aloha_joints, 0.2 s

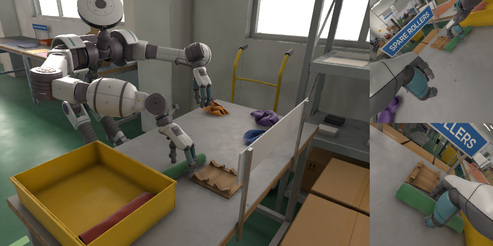R joints 121 42 -97 77 63 -57 52, 961 -281 880, 0 0 -100, 99 -12 0, 70, tips 21 13 153, 30 103 155, 6 103 155. L joints 110 38 -68 102 63 -76 36, 807 58 1003, 0 0 -100, -91 42 0, 30, tips 21 -33 153, 29 -83 155, 6 -83 155. Torso joints 370. Base. Camera 1516 -961 1465, -56 71 -42, 78 62 1
[1.926, 0.667, -1.190, 1.781, 1.091, -1.326, 0.624, 0.25, 0.021, -0.033, 0.153, 0.029, -0.083, 0.155, 0.006, -0.083, 0.155, 2.111, 0.733, -1.700, 1.336, 1.095, -0.986, 0.907, 0.59, 0.021, 0.013, 0.153, 0.030, 0.103, 0.155, 0.006, 0.103, 0.155, 0.370, 0.000, 0.000, 0.000]

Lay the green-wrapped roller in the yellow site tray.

[1.926, 0.667, -1.190, 1.781, 1.091, -1.326, 0.624, 0.26, 0.021, -0.033, 0.153, 0.029, -0.083, 0.155, 0.006, -0.083, 0.155, 2.111, 0.733, -1.700, 1.336, 1.095, -0.987, 0.907, 0.50, 0.021, 0.018, 0.153, 0.030, 0.098, 0.155, 0.006, 0.098, 0.155, 0.370, 0.000, 0.000, 0.000]
